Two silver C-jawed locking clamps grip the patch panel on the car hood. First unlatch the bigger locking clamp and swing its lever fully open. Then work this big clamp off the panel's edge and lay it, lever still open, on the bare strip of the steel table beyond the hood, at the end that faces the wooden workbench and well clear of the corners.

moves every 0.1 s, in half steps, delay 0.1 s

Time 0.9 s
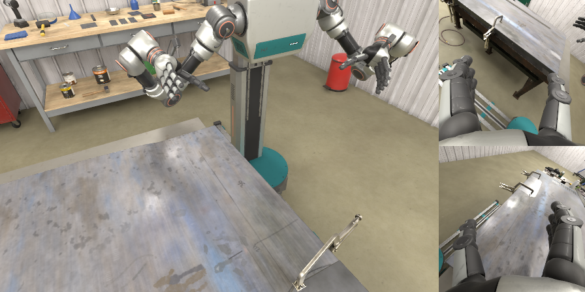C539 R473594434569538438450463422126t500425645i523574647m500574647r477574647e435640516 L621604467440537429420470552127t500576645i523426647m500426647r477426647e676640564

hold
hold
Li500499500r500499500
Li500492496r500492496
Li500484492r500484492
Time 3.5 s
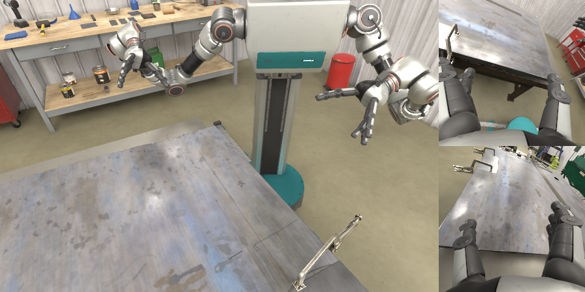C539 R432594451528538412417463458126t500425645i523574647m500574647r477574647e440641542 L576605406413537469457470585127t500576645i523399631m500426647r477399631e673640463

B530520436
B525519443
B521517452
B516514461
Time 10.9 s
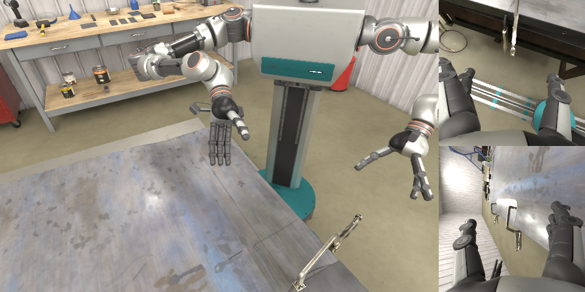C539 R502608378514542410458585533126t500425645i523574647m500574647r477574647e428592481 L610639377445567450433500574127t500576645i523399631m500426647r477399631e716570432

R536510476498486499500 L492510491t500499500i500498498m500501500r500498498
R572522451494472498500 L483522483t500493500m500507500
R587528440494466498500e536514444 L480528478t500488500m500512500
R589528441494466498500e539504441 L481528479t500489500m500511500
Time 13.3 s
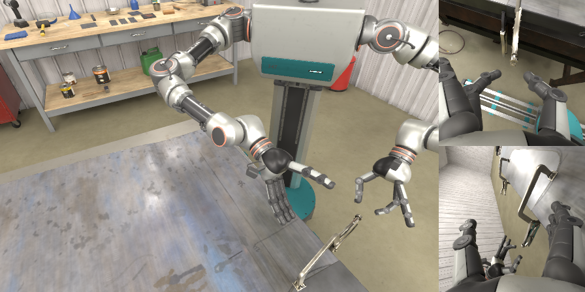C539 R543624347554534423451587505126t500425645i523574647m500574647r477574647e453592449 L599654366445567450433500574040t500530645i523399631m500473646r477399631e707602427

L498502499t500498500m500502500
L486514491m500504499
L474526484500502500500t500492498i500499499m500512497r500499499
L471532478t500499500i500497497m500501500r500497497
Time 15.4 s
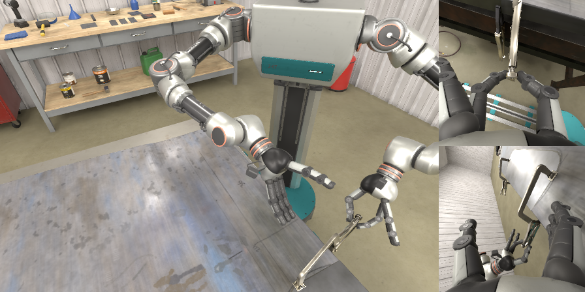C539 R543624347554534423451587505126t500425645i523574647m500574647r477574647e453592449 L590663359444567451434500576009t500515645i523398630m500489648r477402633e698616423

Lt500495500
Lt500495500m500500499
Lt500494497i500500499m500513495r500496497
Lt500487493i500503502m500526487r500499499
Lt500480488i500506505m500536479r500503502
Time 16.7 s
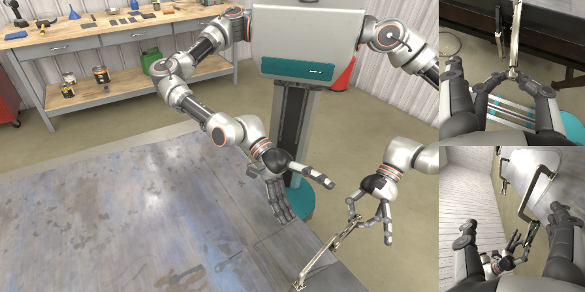C539 R543624347554534423452587505125t500427645i523570647m500570647r477570647e453592449 L590664359443566451435500576002t500511644i523413641m500491646r477412641e698616424

Rt500509499i500489499m500489499r500489499 L497540497497500516500
Rt500507500i500489500m500489500r500489500 L494546498495500522500i500505503r500500499
Rt500506500i500489500m500489500r500489500 L490552497491500529500i500506503r500504502
Rt500506500i500488500m500488500r500488500 L490546494489500532500
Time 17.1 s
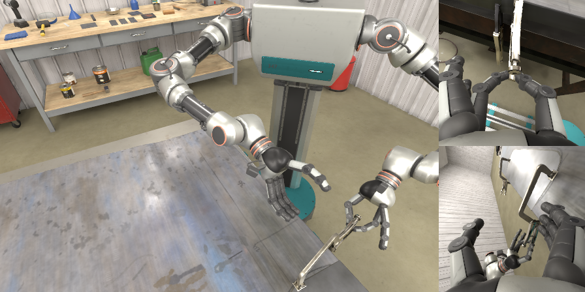C539 R543624348554534423451587505098t500440645i523555647m500555647r477555647e453592449 L589670359435556448435495576002t500511644i523416642m500491646r477416642e699619428

Rt500507499i500489500m500489500r500489500 L490538494487500531500t500480489i500503501r500505502
Rt500508499i500488500m500488500r500488500 L488536495486500532500i500503501
Rt500509499i500488500m500488500r500488500 L488536495486500532500
Rt500510500i500488500m500488500r500488500 L490534494486500532500
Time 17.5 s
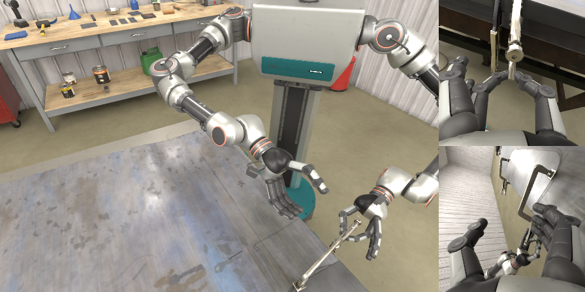C539 R543624348554534423451587505078t500447645i523542647m500542647r477542647e453592449 L586679358424533444437487577001t500510644i523421645m500491646r477422645e696623427

Rt500510500i500495500m500495500r500495500 L485534496485502530500
Rt500510500i500495500m500495500r500495500 L484532494487500528500
Rt500511500 L482530493487500528500
Rt500508500i500499500m500499500r500499500 L482528493487500528500
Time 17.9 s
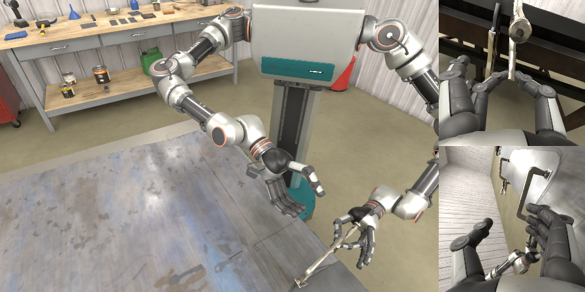C539 R543624347554535423451587505058t500457645i523532647m500532647r477532647e453592449 L583685356419508441441481579001t500510644i523422645m500492646r477422645e687630425

Rt500505499i500496499m500496499r500496499 L480526493488500527500
Rt500501500i500499500m500499500r500499500 L480524493491500524500
R500500500t500502500 L481522492492500522500
Rt500508499i500497499m500497499r500497499 L481522492492502519500
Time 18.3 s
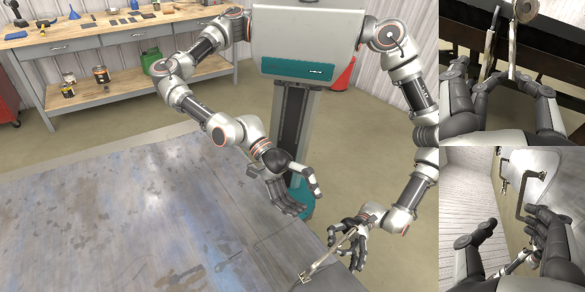C539 R543624347554535423451587505047t500465645i523529646m500529646r477529646e453592449 L579690354420485442446477581001t500510644i523422645m500491646r477422645e673641424

Rt500501500i500501500m500501500r500501500 L480520493493502518500e432522485
Rt500502500i500499500m500499500r500499500 L481518492496502515500e436516483
Ri500502500m500502500r500502500 L482516493497502510500e441512487
Ri500501500m500501500r500501500 L484512494498502509500e444508489
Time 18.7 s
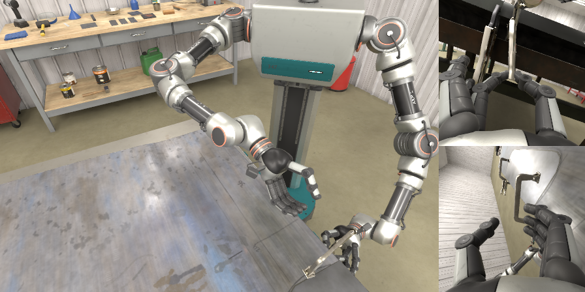C539 R543624347554534423452587505044t500468645i523529646m500529646r477529646e453592449 L574694352422469445451474583001t500510644i523422645m500491646r477422645e655647421

L485510496498502509500e448506490
L491508498
hold
L500504500
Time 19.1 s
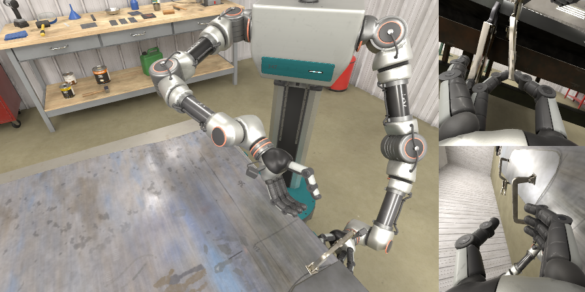C539 R543624347554534423452587505044t500468645i523530646m500530646r477530646e453592449 L571695351424464446453473584001t500510644i523422645m500491646r477422645e648648420

hold
R501502498
R520510488510506503500
R543518476522514508500
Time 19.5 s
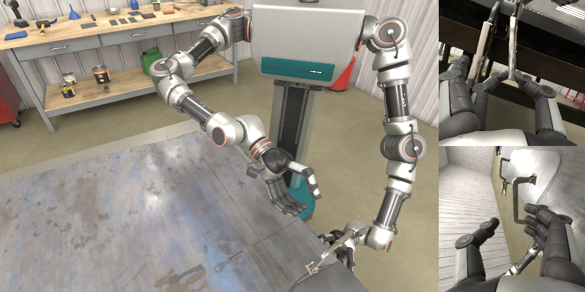C539 R544624347554535423451587506044t500468645i523530646m500530646r477530646e455592448 L571695351424464446453473584001t500510644i523422645m500491646r477422645e648648420

R555520468527516512500
R555522465527516512500
R551524467525516511500
R547526466522516508500
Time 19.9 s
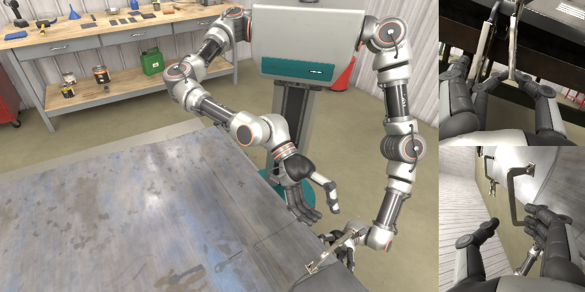C539 R555629340542554427447580528044t500468645i523530646m500530646r477530646e472591438 L571695351424464446453473584001t500510644i523422645m500491646r477422645e648648420

R539530463513510506500
R530532458507504504500
R525530458
R522524461
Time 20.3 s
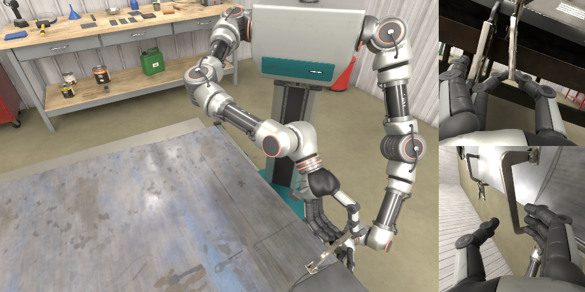C539 R563636332536562430446575539044t500468645i523530646m500530646r477530646e487593432 L571695351424464446453473584001t500510644i523422645m500491646r477422645e648648420

R520520464
R517516467
R510512479
hold
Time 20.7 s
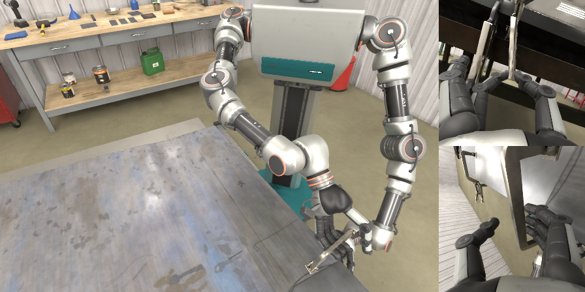C539 R568640325536562430446574539044t500468645i523530646m500530646r477530646e497595431 L571695351424464446453473584001t500510644i523422645m500491646r477422645e648648420

R498500499
hold
Rt500502500i500498500m500498500r500498500
Rt500504500i500495500m500495500r500495500
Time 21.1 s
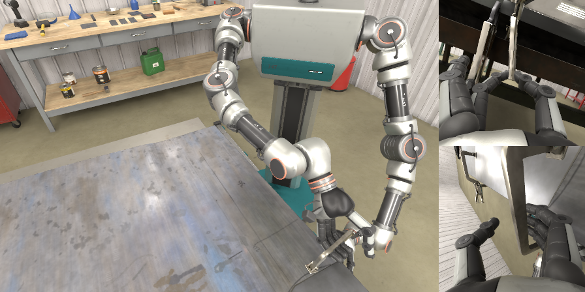C539 R568641325536562430446575538044t500468645i523530646m500530646r477530646e497595431 L571695351424464446453473584001t500510644i523422645m500491646r477422645e648648420

Rt500504500
Rt500504500i500496500m500496500r500496500
Rt500504500i500496500m500496500r500496500
Rt500504500i500496500m500496500r500496500
Rt500504500i500496500m500496500r500496500
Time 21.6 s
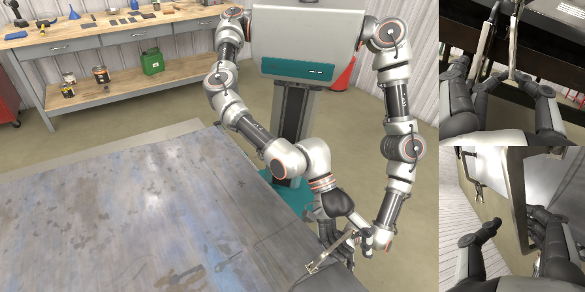C539 R568640325535562430446575538031t500474645i523523646m500523646r477523646e497595431 L571695351424464446453473584001t500510644i523422645m500491646r477422645e648648420

Rt500504500i500496500m500496500r500496500
Rt500504500i500496500m500496500r500496500
Rt500504500i500496500m500496500r500496500
Rt500504500i500496500m500496500r500496500
Rt500504500i500496500m500496500r500496500
Rt500504500i500496500m500496500r500496500
Rt500504500i500496500m500496500r500496500
Rt500504500i500496500m500496500r500496500
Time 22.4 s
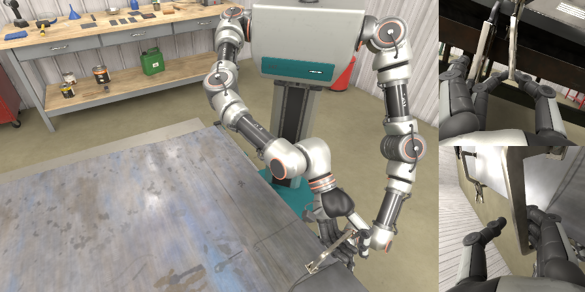C539 R568640325535562430446575538014t500482644i523514646m500514646r477514646e497595431 L571695351424464446453473584001t500510644i523422645m500491646r477422645e648648420

Rt500504500i500496500m500496500r500496500
Rt500504500i500496500m500496500r500496500
Rt500504500i500496500m500496500r500496500
Rt500504500i500496500m500496500r500496500
Rt500504500i500495500m500495500r500495500
Rt500504500
Rt500504500i500497500m500497500r500501500
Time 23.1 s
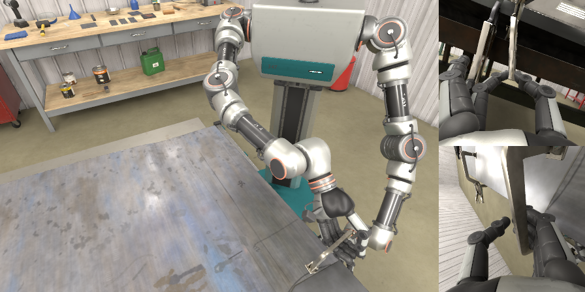C539 R568641325535562430446575538000t500489645i523506647m500506647r477507647e497595431 L571695351424464446453473584001t500510644i523422645m500491646r477422645e648648420

Rt500504500r500501500
Rt500501499r500498499
Rt500503498i500499499m500497499r500496499
Rt500502498
Rt500503499i500499500
R502498501 L503502503
R511490512502500491500 L524492518502500494500
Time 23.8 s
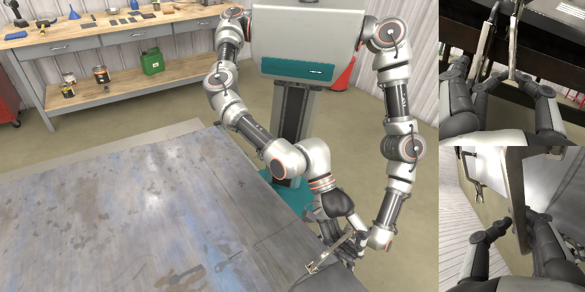C539 R568641325536562430446575538000t500491644i523503646m500506647r477505646e497595431 L571695351424464446453473584001t500510644i523422645m500491646r477422645e648648420

R522482526504498485500 L550480537503498487500
R526476535507498482500t500502499 L561468546506498484500
R524474533508498481500 L557464548506500484500
R515476526507496480500 L549464541504500483500
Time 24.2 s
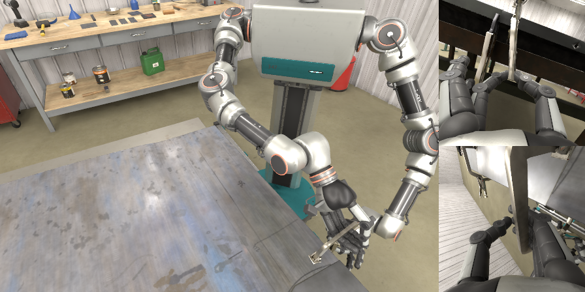C539 R572637330543560432454579540000t500491644i523503646m500506647r477507647e493596432 L581690359422474443449474582000t500510643i523422645m500492646r477422645e667643423

R506480521508496478500 L543464536504500483500
R503480518508498478500 L541462532504502485500
R506480518508498481500 L540462531504502485500
R503480518510498479500 L537460531504500485500
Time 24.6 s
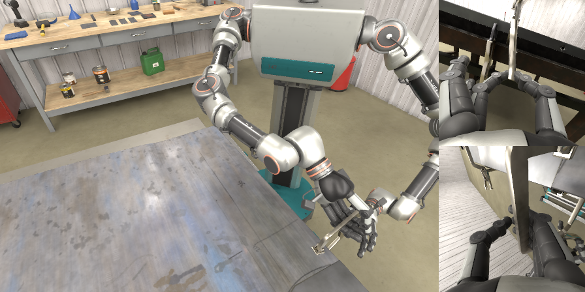C539 R574633335553555436466583544000t500491644i523503646m500506647r477507647e489600434 L591682366420487442445478581001t500510643i523422645m500492646r477422645e687632427

R501482517508498478500 L535460530503500484500
R501488517505496481500 L532468527503500484500
R501496514506498484500 L528476523503500487500
R504504511506498487500 L521490518504500493500
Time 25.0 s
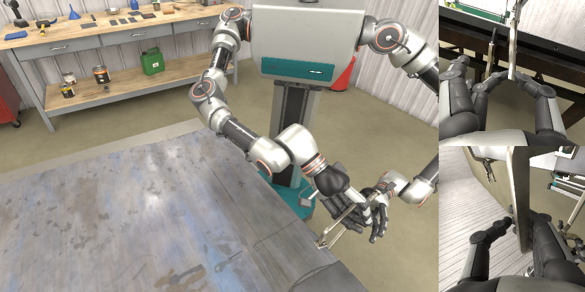C539 R575630338562550439478585547000t500491644i523503646m500506647r477507647e485604436 L598675372419499441442482579001t500510643i523422645m500492646r477422645e700620430

R507512511504498493500 L517506514501500496500
R506520508 L512518510
R509524508 L508526509
R514524512500500503500 L509532511499502504500
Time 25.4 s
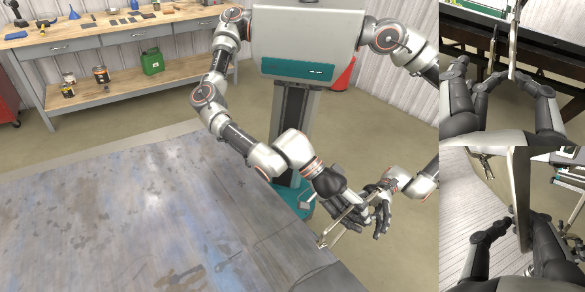C539 R576634340565548441482585549000t500491644i523503646m500506647r477507647e485609438 L601677375420502441441483579001t500510643i523422645m500492646r477422645e703617432

R521524518499500507500 L512534513498500506500
R532520527497500510500 L520536520496500507500
R543516536495500512500 L525536526494500510500
R551510545491500514500 L528536529491500511500
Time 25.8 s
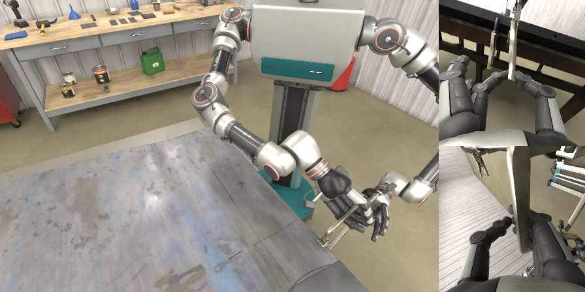C539 R582639345562549439477586546000t500491644i523503646m500506647r477507647e486609438 L605685379419497441443481580000t500510643i523422645m500492646r477422645e701621433

R554506551490500515500 L528534529488500511500
R551502551488500514500 L528530526488498511500
R550500550488500514500e519502495 L525526523488498511500
R545496543 L522518521489500509500
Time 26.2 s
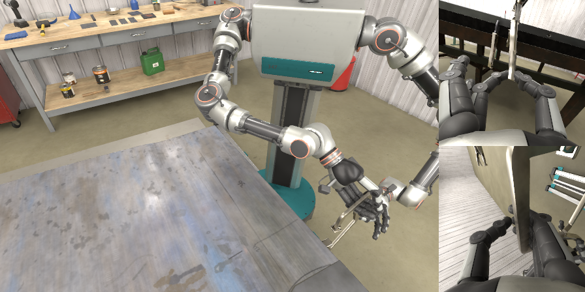C539 R594641355557549434469587538000t500491644i523503646m500506647r477507647e489609437 L611692385420485441444483581000t500510643i523422645m500492646r477422645e697628437

R536494535499500504500 L518512515492500509500
R522496521 L511508509
R508496509 L502502504
hold
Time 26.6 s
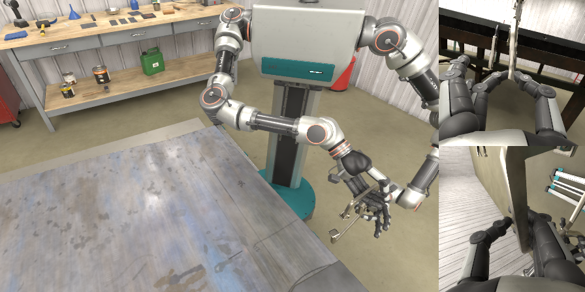C539 R600641361555549433466587536000t500491644i523503646m500506647r477508647e493610437 L614694387421478442444484582000t500510643i523422645m500492646r477422645e695633439

hold
Lt500485493m500527485
Lt500494497m500511495
Lt500501500m500499500
Lt500501500m500499500
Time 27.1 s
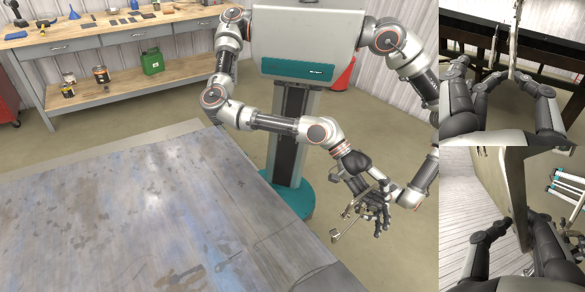C539 R600641361555549433466587536000t500491644i523503646m500506647r477508647e493610437 L614694387421479442444484581002t500510644i523422645m500491646r477422645e695633439

Lt500502500m500499500
Lt500502500m500499500
Lt500506500i500495498m500495499r500495498
Lt500513500i500487493m500487499r500487493
Lt500515501i500486492m500486500r500486492
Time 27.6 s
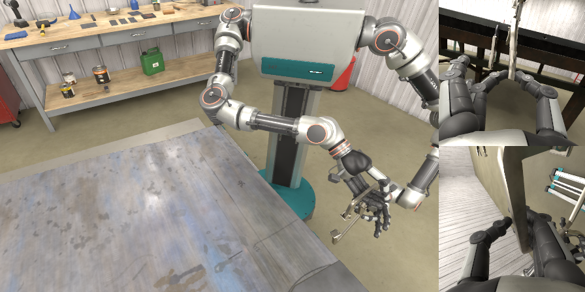C539 R600641361555549433466587536000t500491644i523503646m500506647r477508647e493610437 L614694387421479442444484582009t500514644i523421645m500488647r477421644e695633439

Lt500510501i500487491m500491500r500487492
Li500488491r500489492
Li500491493m500499500r500491494
Lr500493495
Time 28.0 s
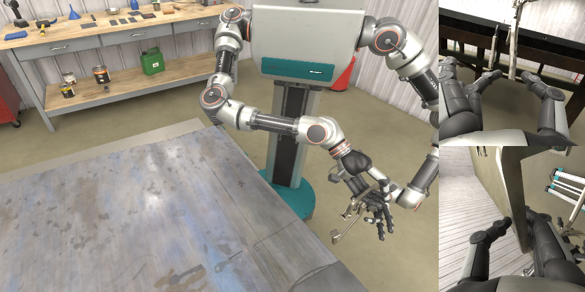C539 R600641361555549433466587536000t500491644i523503646m500506647r477508647e493610437 L614694387421479442444484582033t500526645i523405635m500476646r477405635e695633439

Li500497498r500495496
Li500497498r500498498
R500492503497500503500
R500484503495502506500 L502502501r500498498
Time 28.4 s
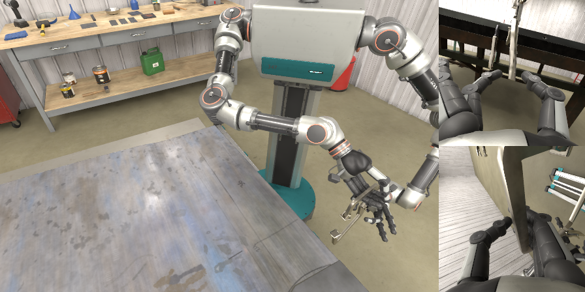C539 R600641361555549433466587536000t500491644i523503646m500506647r477508647e493610437 L614694387421479442444484582034t500526645i523399630m500475646r477399630e695633439

R499470504494504508500 L514508512
R498458509494506508500 L527516520
R495442509495508509500 L537522521
R492428509495508509500 L544526516
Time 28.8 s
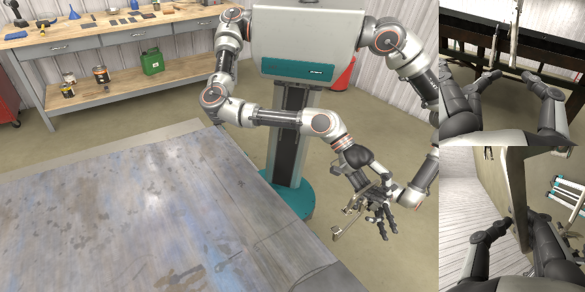C539 R600635362551548429463587532000t500491644i523503646m500506647r477508647e493609436 L617696390421479442444484582034t500526645i523398629m500475646r477399631e695633440

R488416511495508506500 L551530511
R480408512496508505500e490446484 L556534505
R468406510499510504500 L562538498
R458410506500510503500 L566538493
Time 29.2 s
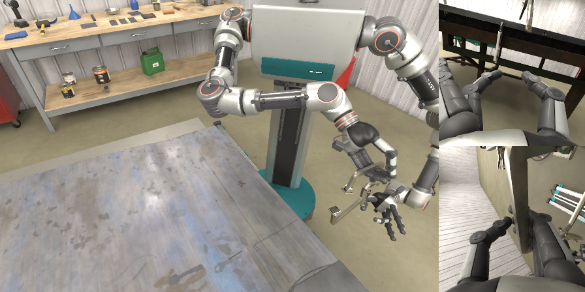C539 R596615364544547423460587530000t500491644i523503646m500506647r477508647e490597433 L630703392421479442445484582034t500526645i523398629m500475646r477399631e692637443

R445418503503508500500 L545524493
R430426499503508500500 L515508497
R417436496502508501500
R407444492500506500500
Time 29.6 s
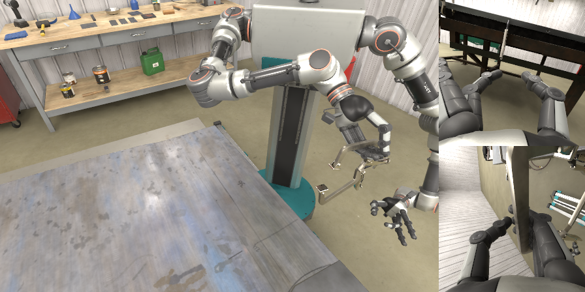C539 R585600365539547421462586533000t500491644i523503646m500506647r477507647e484591433 L638708391421478442445484582034t500526645i523398629m500475646r477399631e690639443

R401450490500506500500
R398452490503506500500
R397460492503506500500
R396466496502506501500e429478537
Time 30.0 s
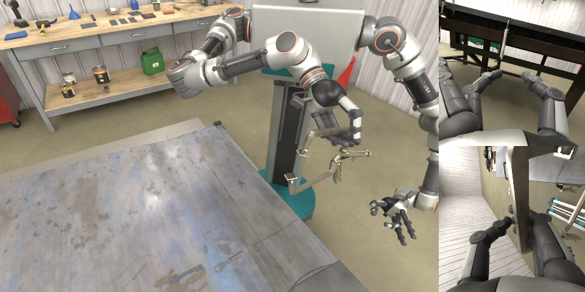C539 R564589363535547419464587534000t500491644i523503646m500506647r477507647e468586438 L638708391421479442444484582034t500526645i523398629m500475646r477399631e690639443

R393472499502506501500e430482543
R394478502501506498500e429492550
R397486505501504498500
R403490507502504501500
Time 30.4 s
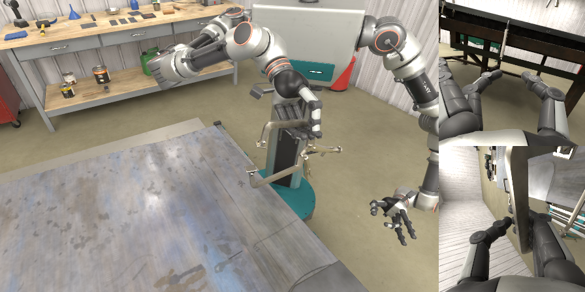C539 R541583362532547418465587536000t500491644i523503646m500506647r477507647e453583448 L638708391421479442444484582034t500526645i523398629m500475646r477399631e690639443

R418494507
R432496506
R446496505
R461498503503502500500
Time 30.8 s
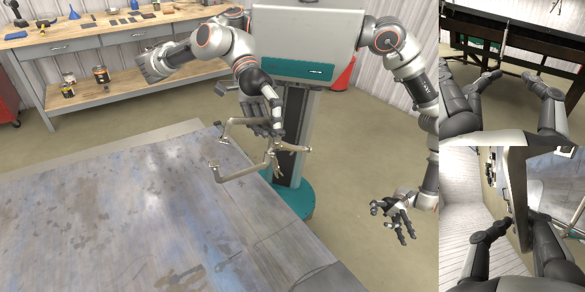C539 R522582363530547417466587537000t500491644i523503646m500506647r477508647e442584458 L638708391421479442444484582034t500526645i523398629m500475646r477399631e690639443

R479498503
hold
R502496501500500500500
hold
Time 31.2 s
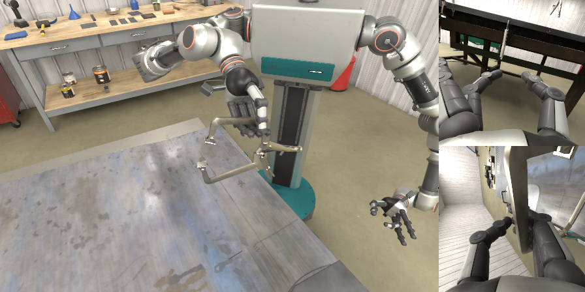C539 R516582363530548417466586537000t500491644i523503646m500506647r477507647e439584461 L638708391421479442444484582034t500526645i523398629m500475646r477399631e690639443

hold
R488498508
R471498515
R458496522
